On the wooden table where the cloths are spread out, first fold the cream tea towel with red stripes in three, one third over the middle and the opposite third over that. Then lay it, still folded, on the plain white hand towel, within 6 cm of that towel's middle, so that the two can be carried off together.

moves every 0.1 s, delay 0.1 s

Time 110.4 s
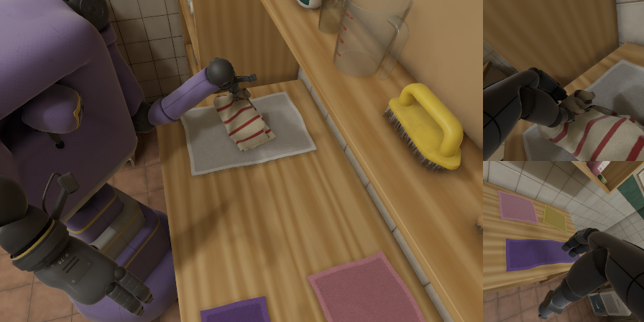C553 R452623283500600500587500451083t517489604i526592607m507592607e369592253 L490672449520598506521502402000t517469607i526455607m507455607e422670418

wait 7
L499498500500502500500
L498495499502509501500e496503509
L495491498504518501500e491506520
L493489497505525501500e486508523
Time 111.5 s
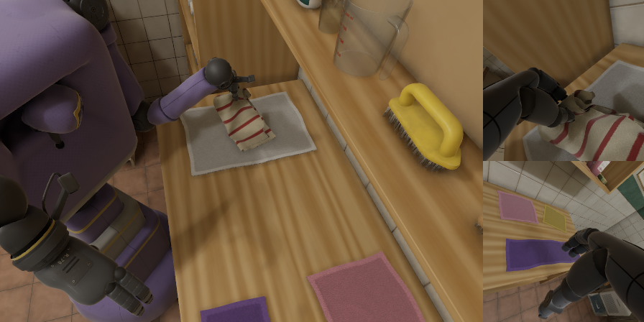C553 R452623283500600500587500451083t517489604i526592607m507592607e369592253 L490671448520598506512504401000t517469607i526455607m507455607e421670420

L493488496505528501500e485507522
L496489498505529502500
L500491501506529502500e490503527
L504494504506529501500e492502535
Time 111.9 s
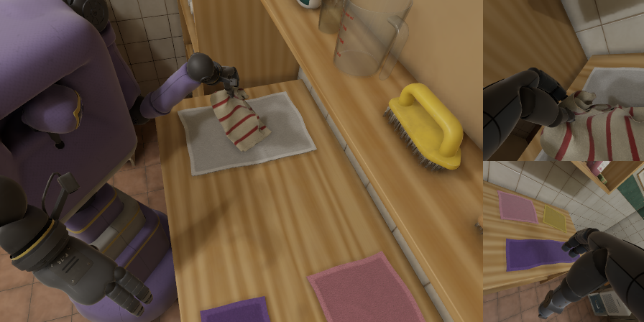C553 R452623283500600500587500451083t517489604i526592607m507592607e369592253 L488666447519598506471511405000t517469607i526455607m507455607e414673430

L506496506505529501500e493500536
L507497508505528502500e493498533
L508497507505528501500e495495538
L509497506505528501500e496494540
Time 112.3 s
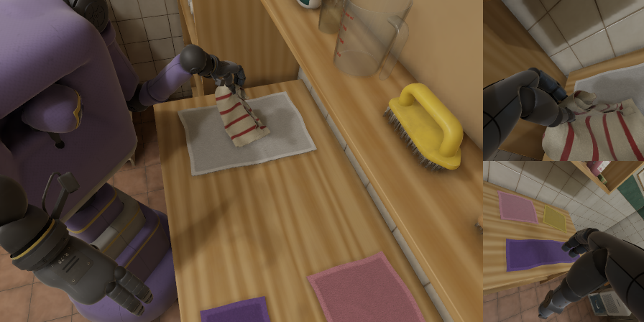C553 R452623283500600500587500451083t517489604i526592607m507592607e369592253 L491665449519598506434518427000t518469607i526455607m507455607e410674444

L509498504505529501500e497492536
L510498502505529501500e498491532
L510499500505529501500
L511499499506529501500
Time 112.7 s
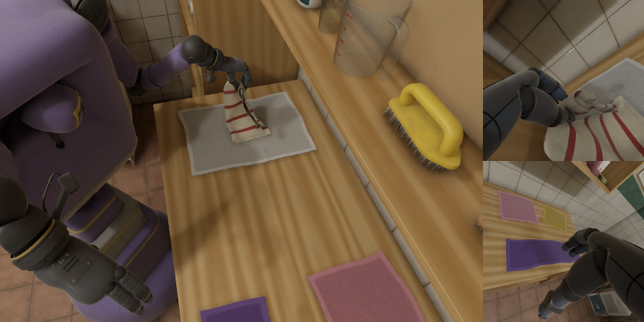C553 R452623283500600500587500451083t517489604i526592607m507592607e369592253 L495664450520598506409521464000t518469607i526455607m507455607e408670460

L511499499506528501500e505482536
L510498497505528501500e508480536
L508498494505529501500
L508499491505529501500
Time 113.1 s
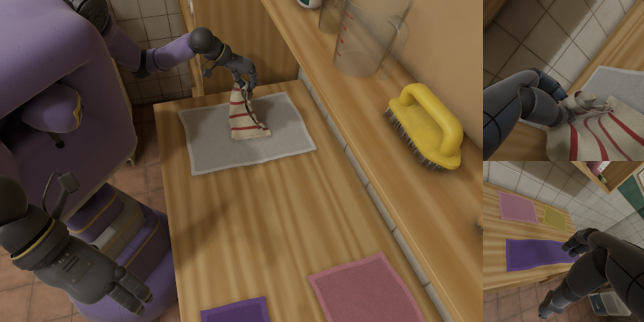C553 R452623283500600500587500451083t517489604i526592607m507592607e369592253 L500664449520598507402519507000t518469607i526455607m507455607e410663475

L508498490505529501500
L508498490505529501500
L507498489506529502500
L505498486506529502500
